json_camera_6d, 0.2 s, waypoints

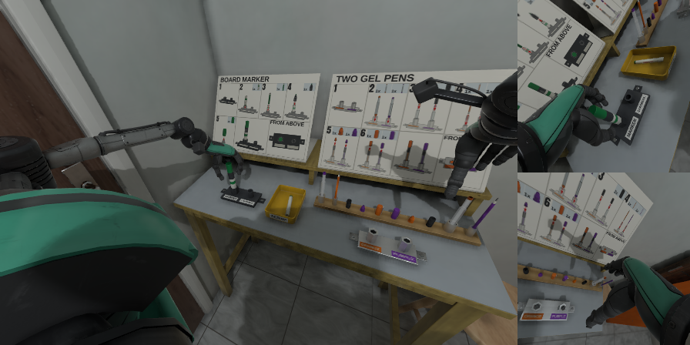R 382 6 380, 10 81 58, 71 -47 53, 96, tips 15 -12 123, 21 106 124, 4 106 125, -13 107 122, -28 104 102. L -101 4 692, 10 80 59, -87 36 -34, 46, tips 15 -16 124, 24 -78 125, 6 -78 125, -10 -41 64, -21 -39 57. Base. Camera 493, -10 -81 -58
{"right": {"position": [0.382, 0.006, 0.380], "rotation": [-0.697, -0.357, 0.622, 0.709, -0.470, 0.526], "gripper": 0.096, "thumb": [0.015, -0.012, 0.123], "index": [0.021, 0.106, 0.124], "middle": [0.004, 0.106, 0.125], "ring": [-0.013, 0.107, 0.122], "little": [-0.028, 0.104, 0.102]}, "left": {"position": [-0.101, 0.004, 0.692], "rotation": [0.480, 0.475, -0.738, -0.871, 0.357, -0.337], "gripper": 0.046, "thumb": [0.015, -0.016, 0.124], "index": [0.024, -0.078, 0.125], "middle": [0.006, -0.078, 0.125], "ring": [-0.010, -0.041, 0.064], "little": [-0.021, -0.039, 0.057]}, "base": [0.000, 0.000, 0.000]}

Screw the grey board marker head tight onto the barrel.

{"right": {"position": [0.382, 0.006, 0.380], "rotation": [-0.697, -0.357, 0.621, 0.709, -0.470, 0.526], "gripper": 0.096, "thumb": [0.015, -0.012, 0.123], "index": [0.021, 0.106, 0.124], "middle": [0.004, 0.106, 0.125], "ring": [-0.013, 0.107, 0.122], "little": [-0.028, 0.104, 0.102]}, "left": {"position": [-0.101, 0.004, 0.692], "rotation": [0.480, 0.475, -0.738, -0.871, 0.357, -0.337], "gripper": 0.047, "thumb": [0.015, -0.016, 0.124], "index": [0.024, -0.078, 0.125], "middle": [0.006, -0.078, 0.125], "ring": [-0.010, -0.040, 0.066], "little": [-0.021, -0.039, 0.059]}, "base": [0.000, 0.000, 0.000]}
